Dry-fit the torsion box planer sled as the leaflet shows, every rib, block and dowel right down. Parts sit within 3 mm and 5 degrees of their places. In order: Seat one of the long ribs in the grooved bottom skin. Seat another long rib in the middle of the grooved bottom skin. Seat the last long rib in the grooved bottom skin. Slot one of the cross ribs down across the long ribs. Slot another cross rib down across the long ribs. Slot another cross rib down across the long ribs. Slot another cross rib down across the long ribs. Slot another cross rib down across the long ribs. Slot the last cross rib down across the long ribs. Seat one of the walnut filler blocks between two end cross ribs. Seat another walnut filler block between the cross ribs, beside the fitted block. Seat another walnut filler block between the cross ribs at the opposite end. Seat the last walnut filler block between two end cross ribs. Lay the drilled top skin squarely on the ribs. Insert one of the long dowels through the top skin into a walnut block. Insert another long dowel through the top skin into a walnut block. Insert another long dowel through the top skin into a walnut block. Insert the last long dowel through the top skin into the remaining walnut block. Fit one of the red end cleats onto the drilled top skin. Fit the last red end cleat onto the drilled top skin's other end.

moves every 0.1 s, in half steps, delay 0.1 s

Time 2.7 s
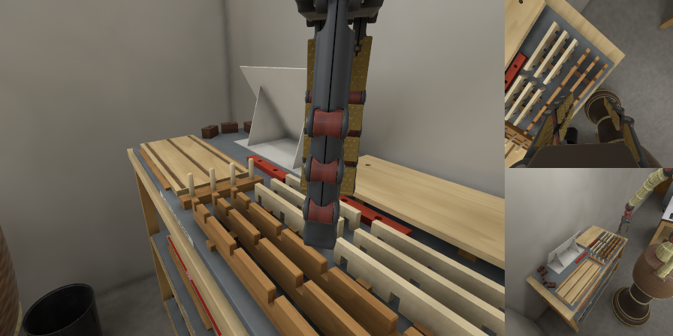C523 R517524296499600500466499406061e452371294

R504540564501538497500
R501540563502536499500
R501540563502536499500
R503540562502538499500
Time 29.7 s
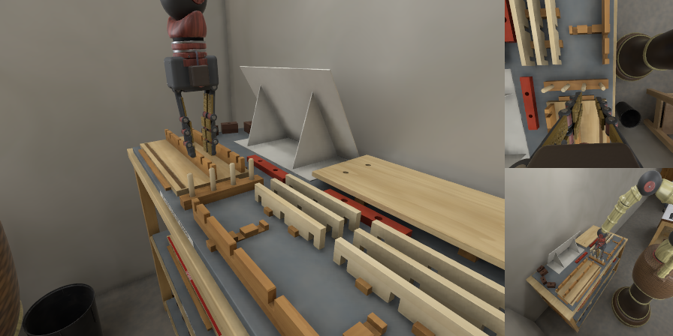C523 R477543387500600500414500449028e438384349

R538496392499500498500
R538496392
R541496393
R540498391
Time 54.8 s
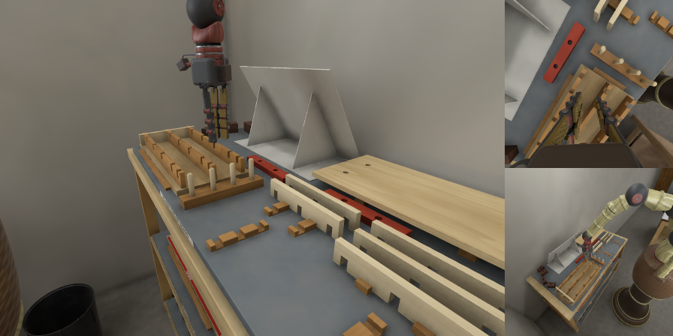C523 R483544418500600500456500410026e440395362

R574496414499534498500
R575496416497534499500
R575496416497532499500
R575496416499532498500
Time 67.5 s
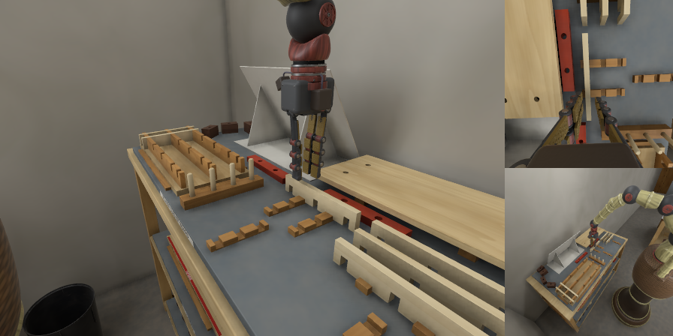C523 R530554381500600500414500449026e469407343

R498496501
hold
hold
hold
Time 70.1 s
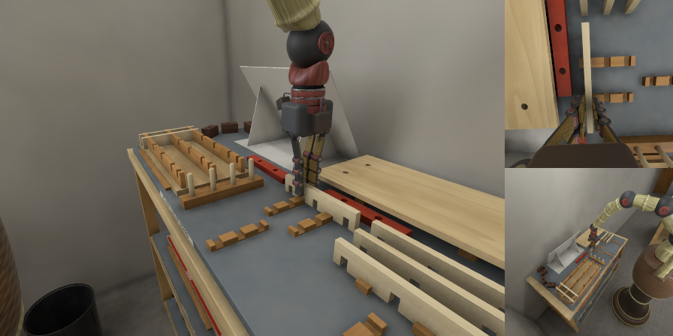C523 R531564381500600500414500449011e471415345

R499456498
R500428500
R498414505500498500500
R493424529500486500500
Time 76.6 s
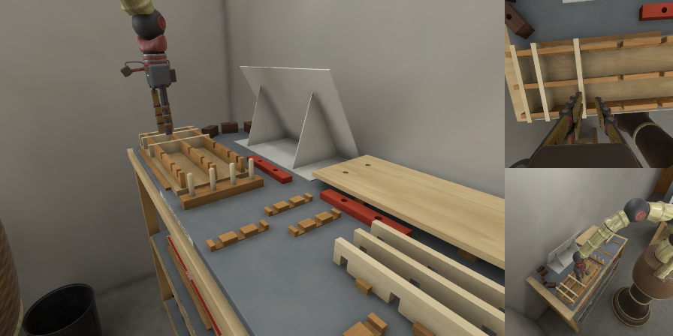C523 R440545452501600501545500411026e416401380

R567494412498528501500
R566498411498528501500
R566496411500528500500
R566494411500530500500
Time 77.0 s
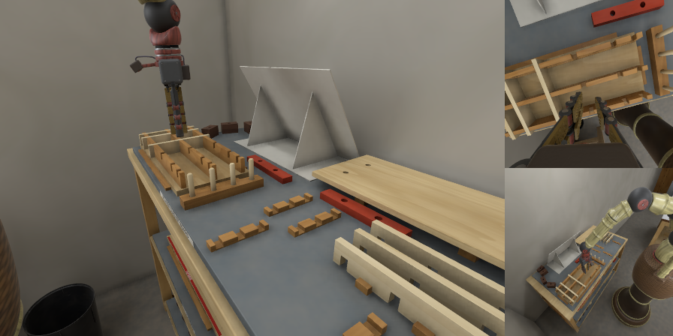C523 R455544434500600500526500404026e425395371

R563496410499530498500
R566496411497530499500
R566498411497528499500
R567496412500528500500
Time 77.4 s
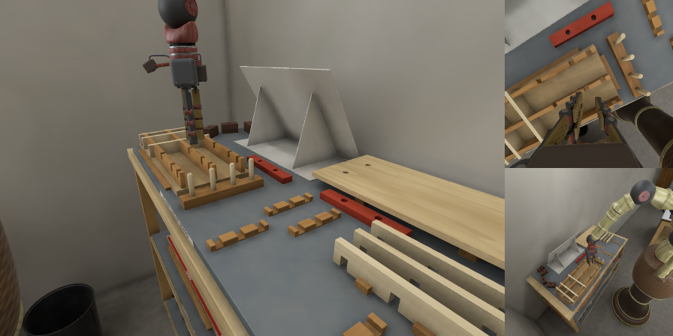C523 R469544415500600501505501400026e433391361

R565496413499528498500
R566496411497528499500
R563498410497528499500
R567496412500530500500
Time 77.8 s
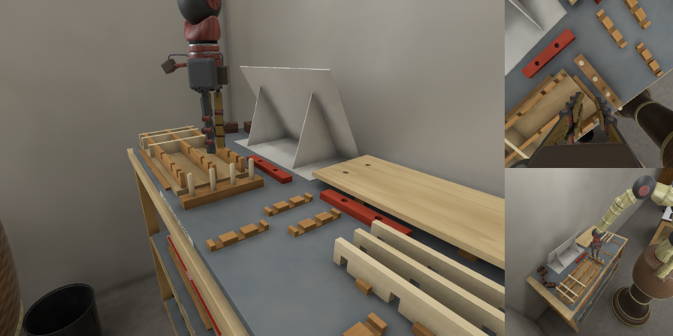C523 R483544397500600500484500401026e442389352

R566496411499530498500
R566496411499528498500
R564496411497528499500
R567496412497528499500
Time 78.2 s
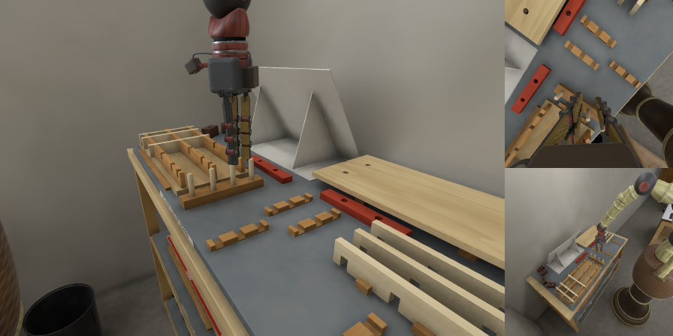C523 R497544379500600501464501407026e450388341

R567498412499528498500
R567498412499530498500
R566496411499530498500
R567496412500528500500
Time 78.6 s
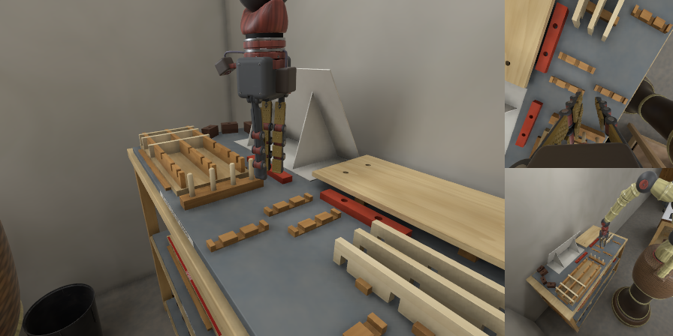C523 R511544360500600501445500417026e458388331

R567496412498528501500
R567498412497528499500
R567498412499528498500
R564496411499528498500
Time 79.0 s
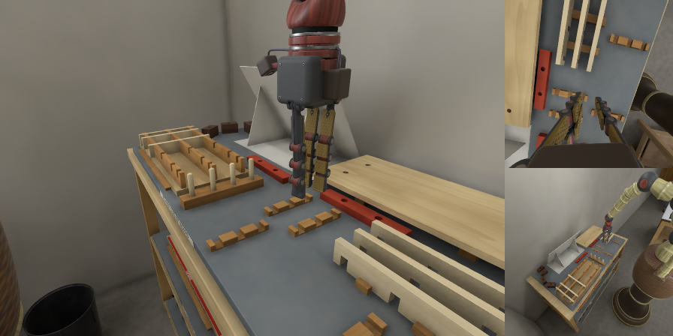C523 R526544342499600500429500430026e466391321

R563502414499528498500
R553522427499524498500
R542542445497518499500
R521548469497510499500
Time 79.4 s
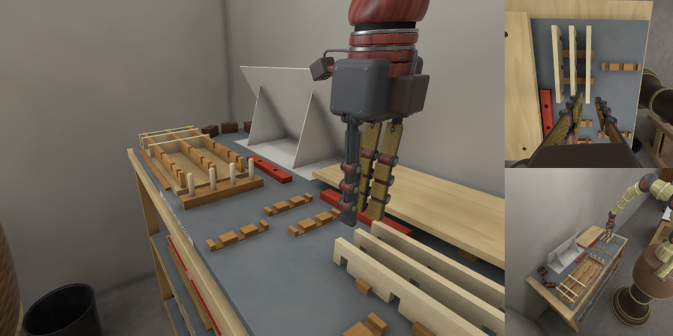C523 R539546325500600501416500445026e473395311

R507538491
R497520499
hold
hold
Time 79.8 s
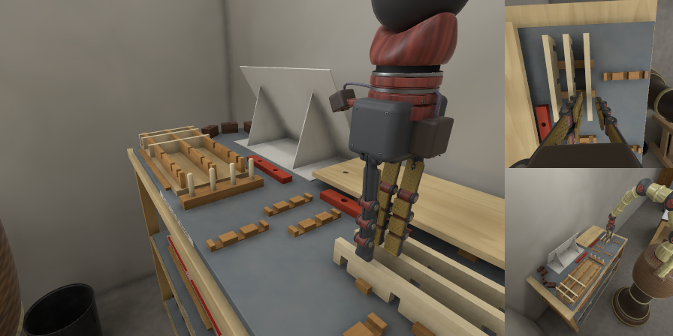C523 R542554321499600500414500449026e477402310

hold
R499510498
R499524498
R497534499
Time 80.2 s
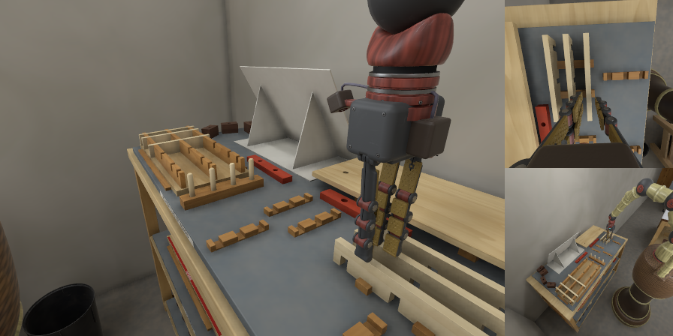C523 R542555321500600500414500449026e478403310

R497534499502500499500
R497530499
R497522497
R497510499
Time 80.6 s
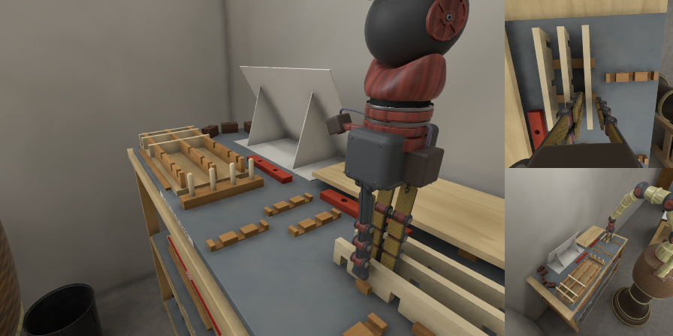C523 R542563321500600500414500449026e480408310

hold
hold
R497496497500500500474
hold
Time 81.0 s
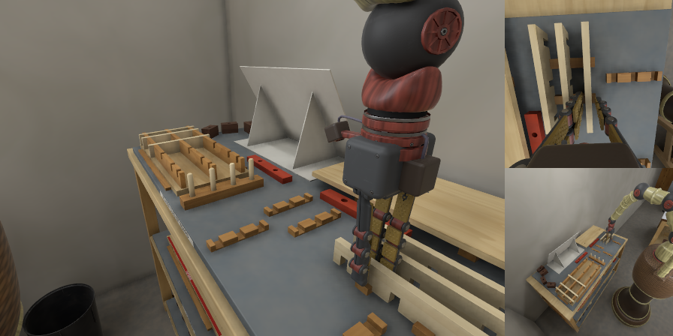C523 R542564321500600500414500449026e481409310

hold
hold
hold
hold
hold
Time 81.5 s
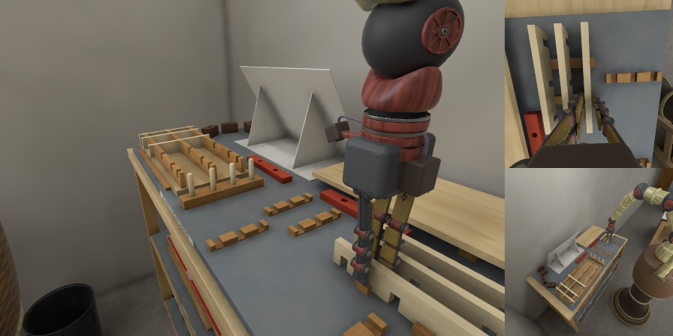C523 R542564321500600500414500449016e481409310

R499496498
hold
hold
hold
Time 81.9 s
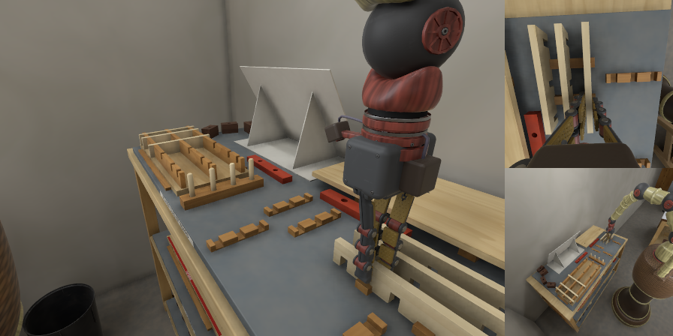C523 R542564321500600500414500449011e481409310

hold
R497478499
R497458499
R496430502
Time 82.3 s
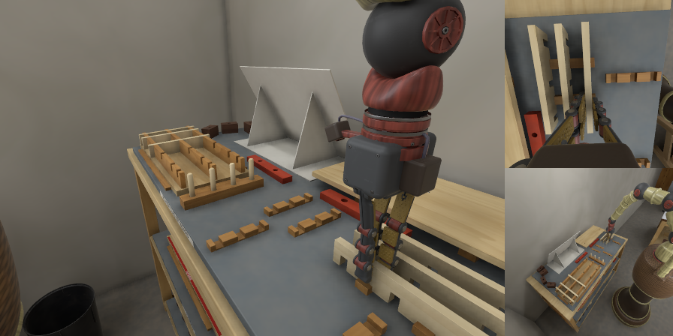C523 R542563321500600500414500449011e480409310

R491416508500496500500
R474414531500488500500
R455428552499478503500
R441454571498472501500
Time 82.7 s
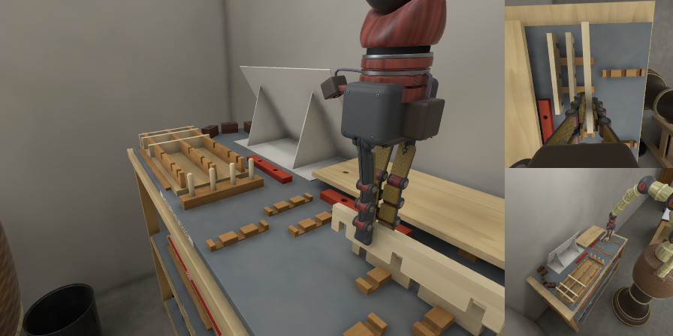C523 R539548323501600501416501446011e473397311

R433478583500468500500
R429494587501466502500
R428496585501466502500
R427498584501466502500
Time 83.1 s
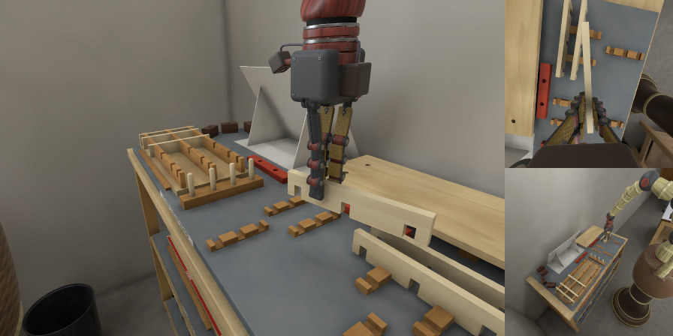C523 R526542340501600500430500429011e465389320

R427496584503466501500
R427496584503466501500
R427496584501466502500
R427498584501466502500
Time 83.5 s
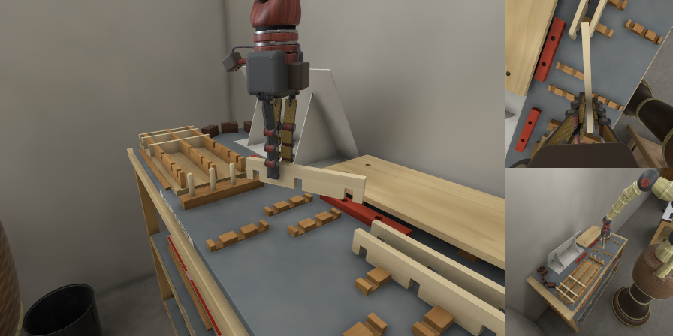C523 R512542359501600500450500414011e457387330

R431496586503466501500
R430498585503466501500
R428498585503466501500
R428498585500464500500
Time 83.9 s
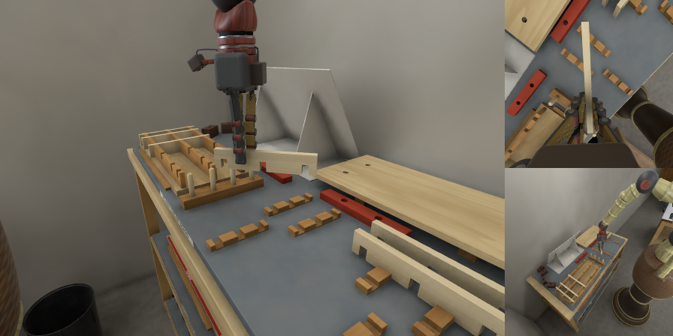C523 R497542377500600500473500404011e449386340

R428496585500466500500
R428496585503466501500
R430496585503466501500
R430496585503466501500
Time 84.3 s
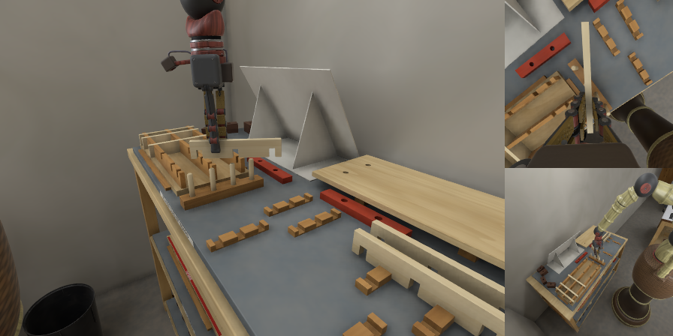C523 R482542395500600499497499400011e441387351

R428496585501466502500
R427498584501466502500
R430496585503466501500
R430496585503466501500
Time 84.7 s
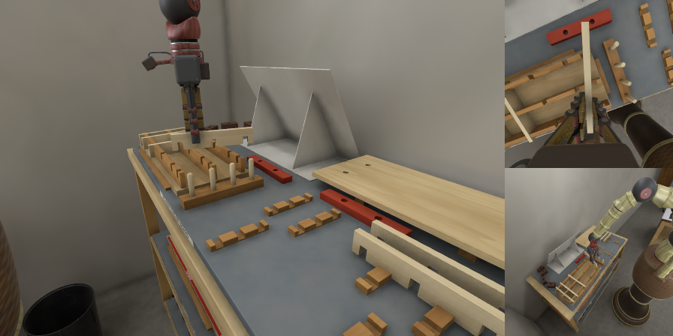C523 R467542414500600499522499402011e432389361

R431498582503466501500
R438506573501470502500
R450516561503476501500
R469526535502486499500
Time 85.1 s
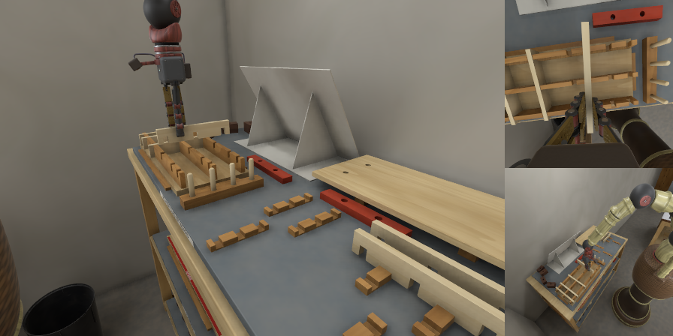C523 R453543431500600499545499411011e424393370

R487532510502494499500
R497520499
hold
hold
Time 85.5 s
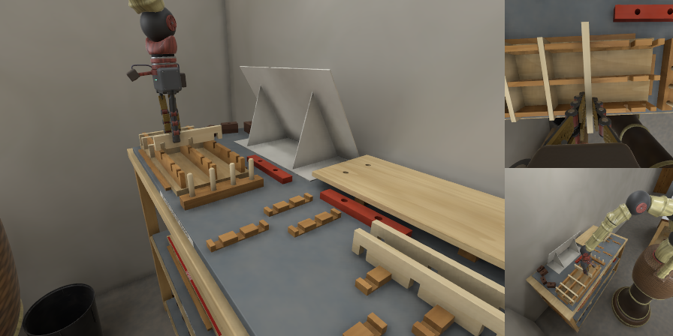C523 R449549436500600500551500414011e423398374

hold
hold
hold
R497502497
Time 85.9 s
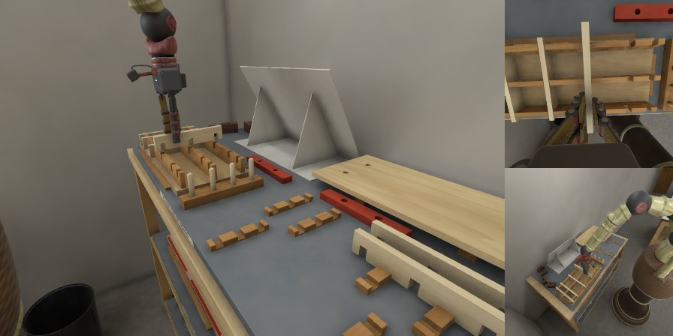C523 R449549436500600500551500414011e423398374

R496508495
R496512495
R497514497
R498520496
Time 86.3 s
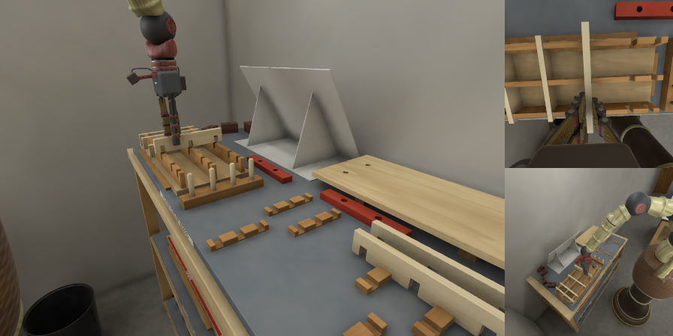C523 R449551436500600500551500414011e423400375

R498524496
R499526498
R499526498
R498526496
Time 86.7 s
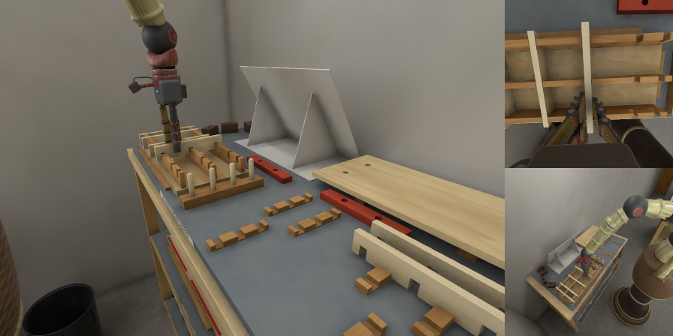C523 R449557436500600500551500414011e423404377

R497522497502500499500
R497512499
hold
hold
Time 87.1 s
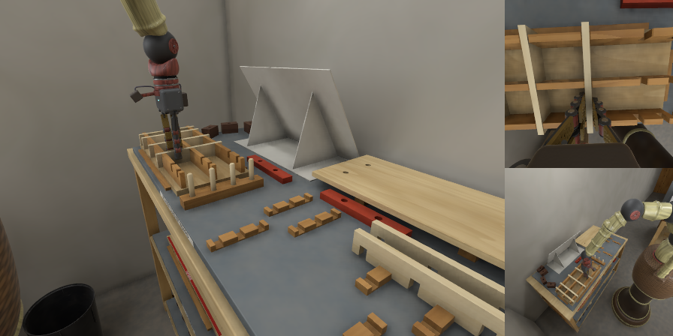C523 R449561436500600500551500414011e424407378

R499496498
hold
hold
hold
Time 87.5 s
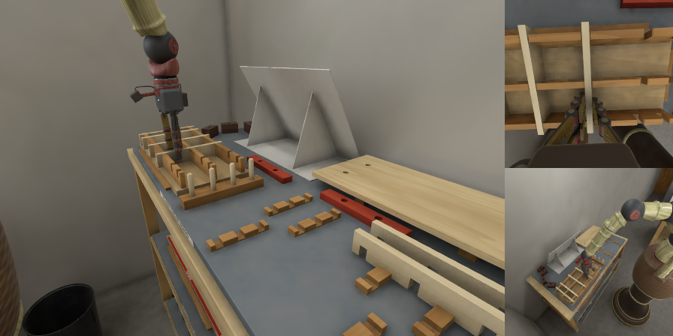C523 R449561436500600500551500414011e424407378

R498496496
hold
hold
hold
R498496496500500500515
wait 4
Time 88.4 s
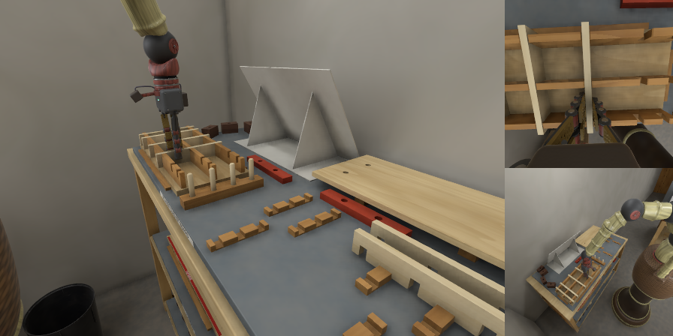C523 R449561436500600500551500414012e424407378

hold
hold
hold
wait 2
R499478498
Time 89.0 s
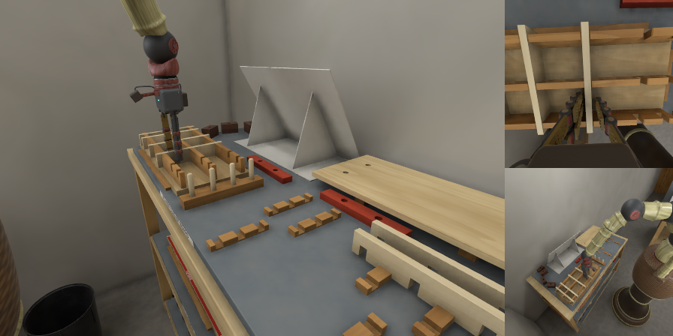C523 R449561436500600500551500414026e424407378

R501454497
R509428490500504500500
R521416473500510500500
R544430451500520500500
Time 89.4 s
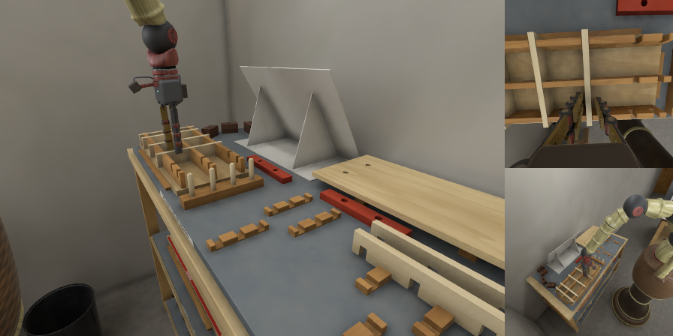C523 R450554435500600500550500413026e423401375

R561456430500528500500
R572482419498532501500
R576494419498534501500
R574498418497534499500
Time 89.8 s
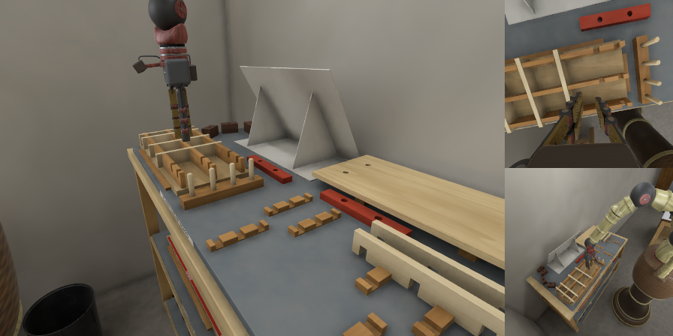C523 R461543422500600501534501406026e429392365

R573498416499532498500
R573496416499532498500
R573496416500534500500
R573496416498534501500
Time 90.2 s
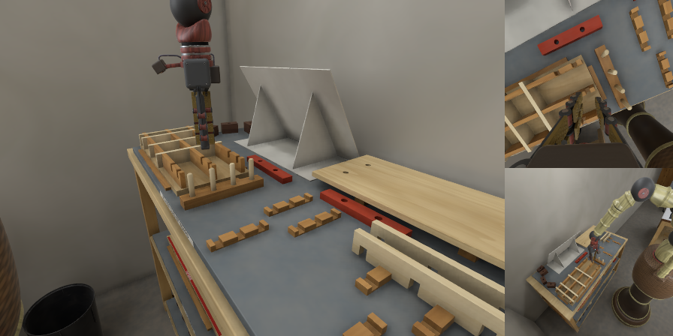C523 R477544406500600501510501401026e438390356

R573498416497534499500
R574498418499534498500
R574496418499534498500
R573496416499532498500
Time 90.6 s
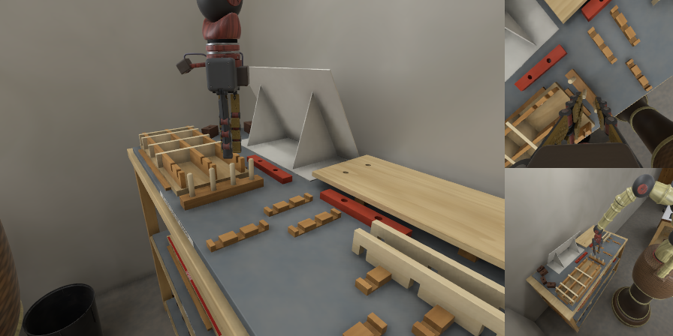C523 R493544389499600501485501401026e448389347

R574496418497532499500
R574498418497534499500
R576496417499534498500
R576496417499532498500
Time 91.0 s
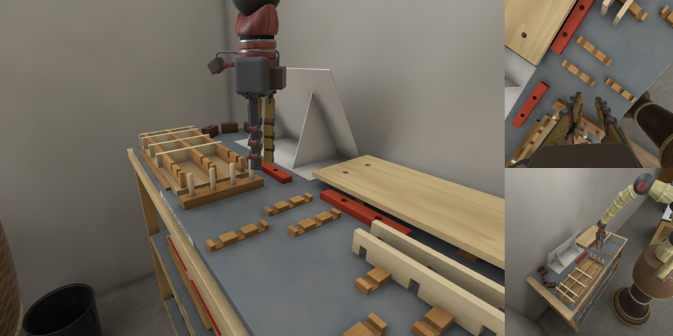C523 R509544371499600500462500408026e456390337

R576496417499532498500
R574498418499534498500
R574498418499534498500
R574496418499532498500
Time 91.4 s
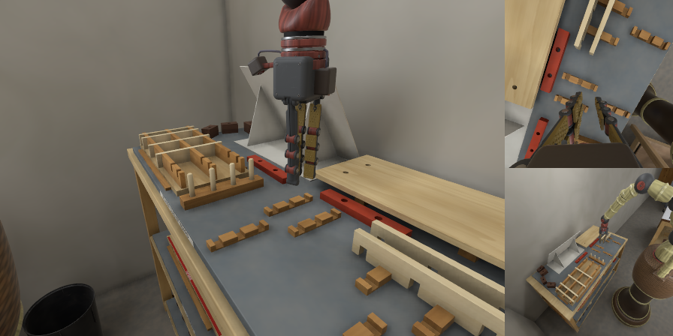C523 R525544354500600501441500420026e465392327

R574496418497532499500
R574496418499534498500
R570502420500532500500
R560522433499526498500
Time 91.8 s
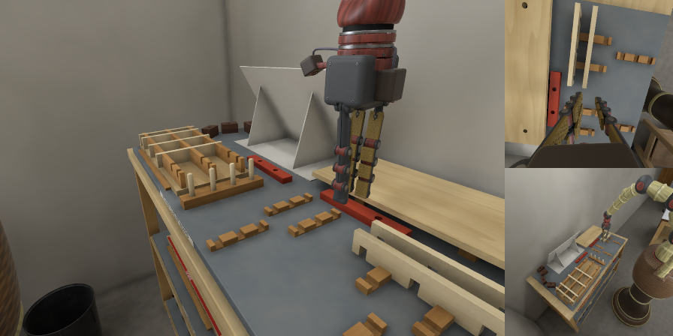C523 R540544337500600501423500436026e473396318

R543542449499520498500
R523548473499512498500
R509538490
R497520499
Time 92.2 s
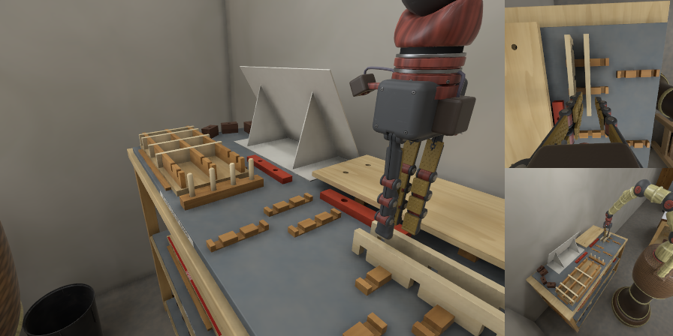C523 R551551326499600501414500449026e480405312

R496504500499500498500
hold
hold
R499510498
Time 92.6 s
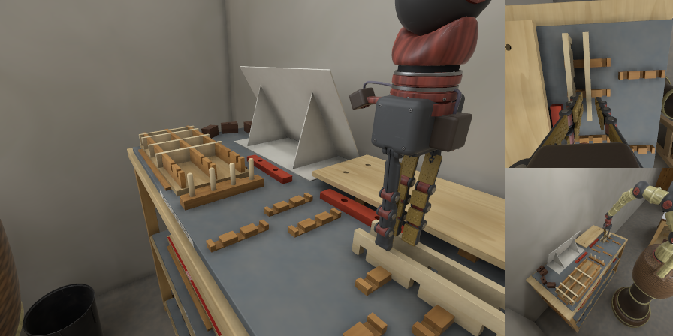C523 R551554326500600500414500449026e481407312

R499522498
R497532499
R497534499
R497530499
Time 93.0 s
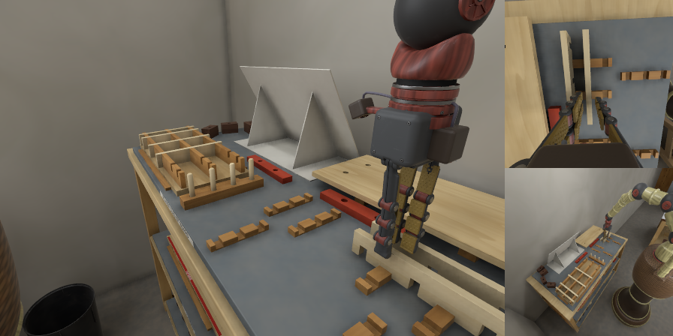C523 R551559326500600500414500449026e482410313

R499520498
R497510497
hold
hold
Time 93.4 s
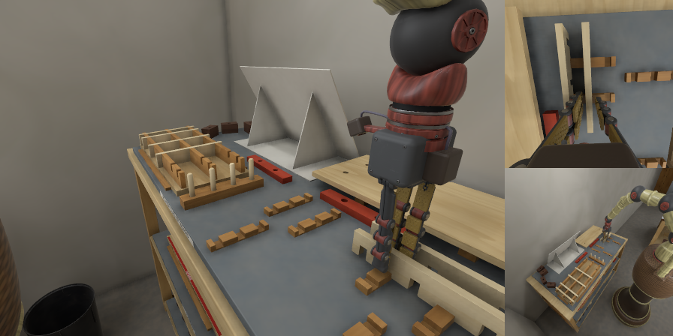C523 R551564326500600500414500449026e484414313

R499496498500500500474
hold
hold
hold
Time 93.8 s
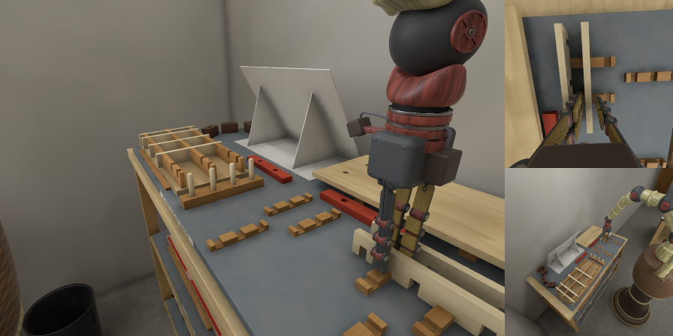C523 R551564326500600500414500449026e484414313

hold
hold
hold
hold
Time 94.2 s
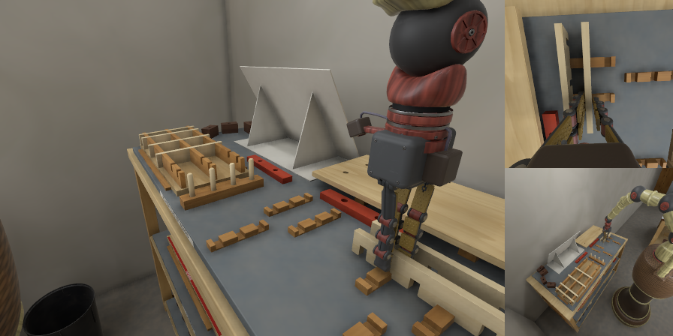C523 R551564326500600500414500449012e484414313

hold
hold
hold
hold
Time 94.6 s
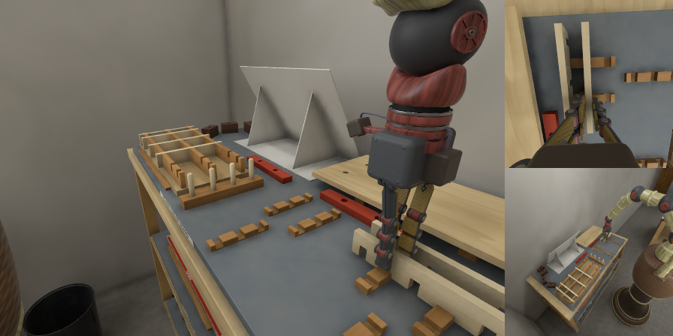C523 R551564326500600500414500449011e484414313

R497478499
R497458499
R496432502
R490420507500496500500
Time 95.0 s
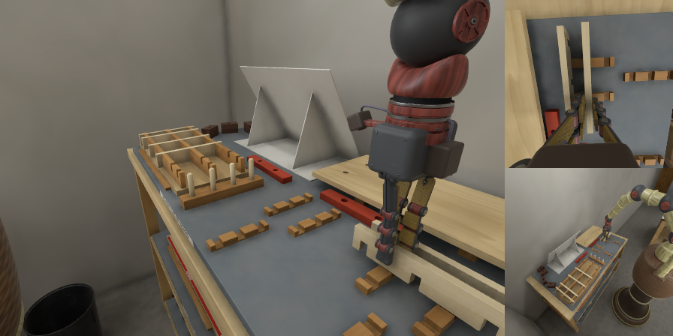C523 R551561326500600500414500449011e483411313

R474414524500486500500
R455426541498476501500
R438452557498470501500
R427478568499466503500
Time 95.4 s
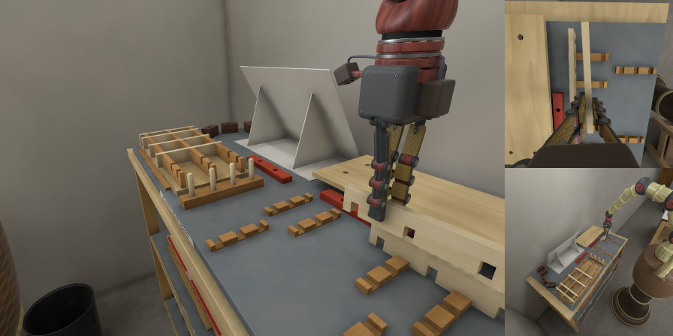C523 R546545331501600500419501441011e475398315

R424494572501464502500
R428496570501462502500
R425496569501462502500
R425496569501462502500
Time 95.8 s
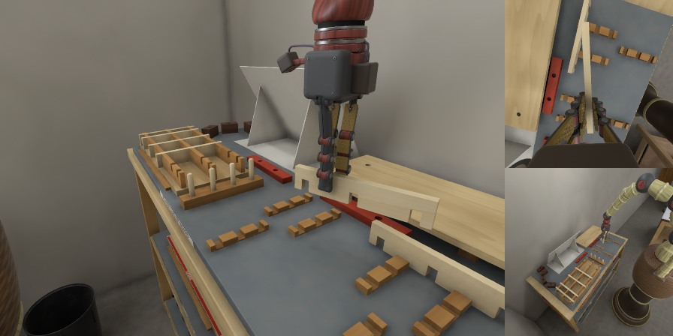C523 R531542346500600499437500423011e467392323

R423496570503462501500
R423496570503464501500
R425496569501464502500
R427496568501462502500
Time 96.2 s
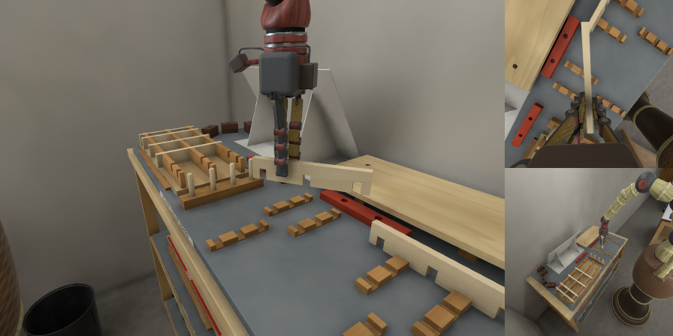C523 R515542361500600500460500408011e459389332

R425498569501462502500
R425496569502464499500
R425496569502464499500
R423496570501462502500
